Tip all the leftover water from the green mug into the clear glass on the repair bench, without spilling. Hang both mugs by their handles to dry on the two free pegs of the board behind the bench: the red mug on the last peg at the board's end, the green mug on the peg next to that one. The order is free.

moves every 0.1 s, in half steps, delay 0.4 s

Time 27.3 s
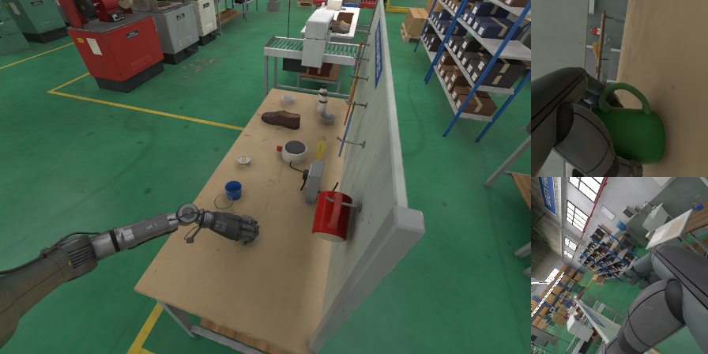C545 R562519283486505599599501514114t518487647i525624648m505625649r485625645l467623622e546599205 L480707382552570549421517559072t518490648i525401649m504399649r485399644l467402630e369651323

hold
L500492496
L498486497497500499500
L495472498495498498500
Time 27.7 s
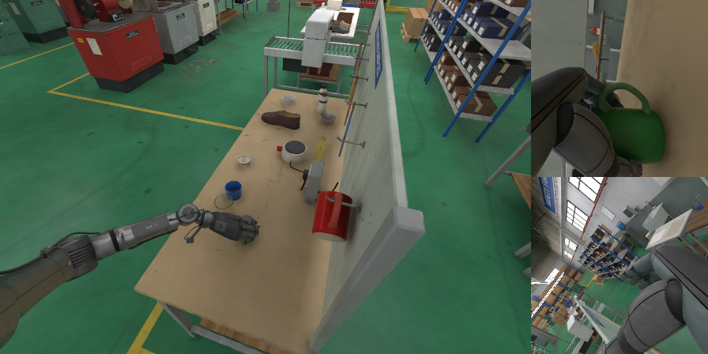C545 R562519283486505599599501514114t518487647i525624648m505625649r485625645l467623622e546599205 L480707382552570550421517559071t518490648i525402649m505400649r485400645l467404630e369651324

L489456501492496498500
L478442506486492496500
L464432509481488495500
L446434514474486494500
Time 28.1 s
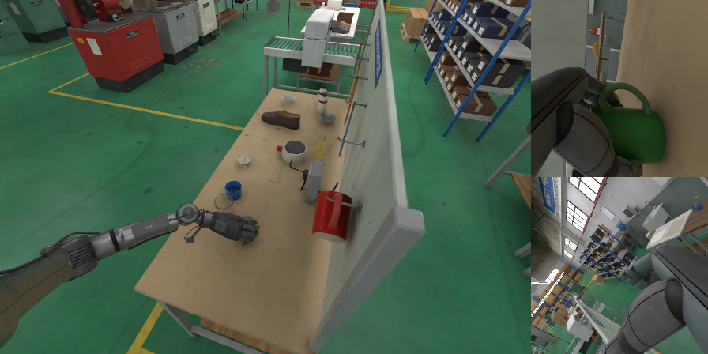C545 R562519283486505599599501514114t518487647i525624648m505625649r485625645l467623622e546599205 L480706382552570549421517559071t519490648i526402649m505400649r485400645l467405630e368650324

L433442520472484495500
L430458519474486494500
L435472519478488494500
L446486514485492497500
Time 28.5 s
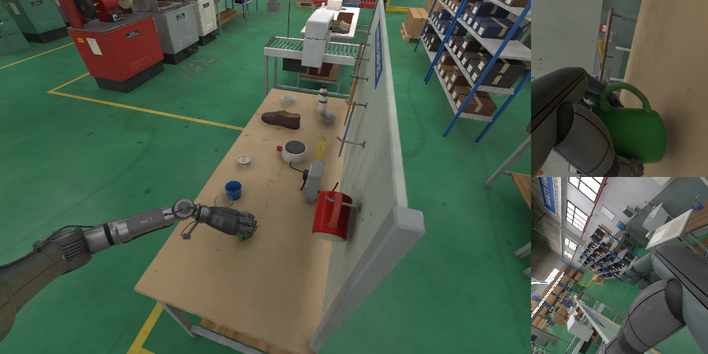C545 R562519283486505599599501514114t518487647i525624648m505625649r485625645l467623622e546599205 L477698383551573546419523553071t520490648i526402649m505400649r485400645l467405630e361643328

L460492511492494498500
hold
hold
hold
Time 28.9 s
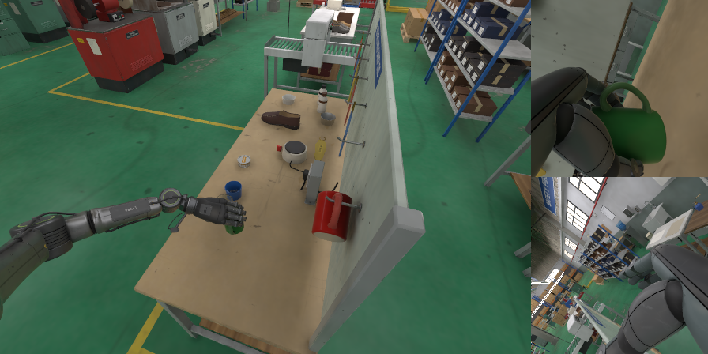C545 R561519283486505599599501514114t518487647i525624648m505625649r485625645l467623622e546599204 L466692386550577539416533543071t520490648i526402649m505400649r485400645l467405630e353634330

L496496498500500500500t499463494i499520498m500511499r501504500
hold
hold
L499492498496500500500
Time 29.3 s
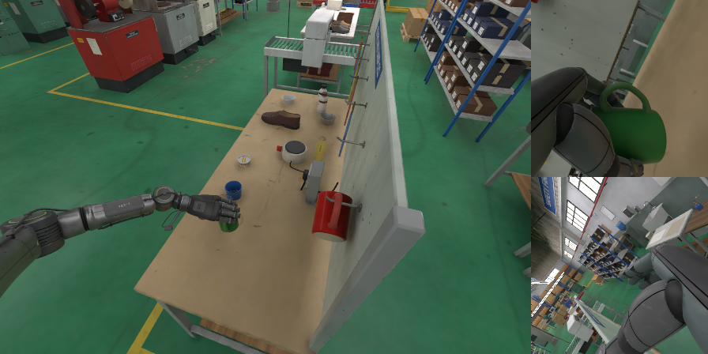C545 R562519283486505599599501514114t518487647i525624648m505625649r485625645l467623622e546599204 L463692387550578537415535541071t519490648i526402649m505400649r485400645l467405630e352632330

L499488503490498499500
L502480508479494496500
L503476514468490493500
L504474519461488488500
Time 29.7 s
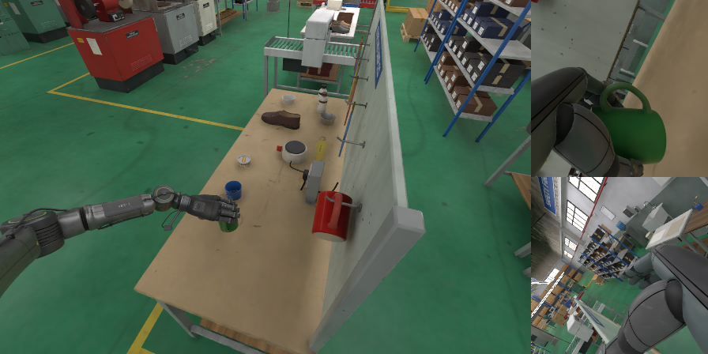C545 R562519283486505599599501514114t518487647i525624648m505625649r485625645l467623622e546599204 L462692387550578537416535541071t519490648i526402649m505400649r485400645l467405630e352632330

L505476520457486485500
L504478519458484482500
L503480517458484482500
L503482514461484483500
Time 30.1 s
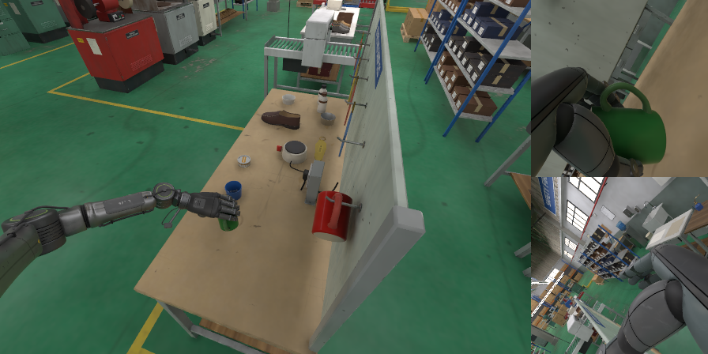C545 R562519283486505599599501514114t518487647i525624648m505625649r485625645l467623622e546599204 L463690388551581529415541533071t519490648i525402649m505400649r485400645l467405630e354631332

L501484511463486484500
L502488508468486484500
L503490505471488485500
L503490505472488484500
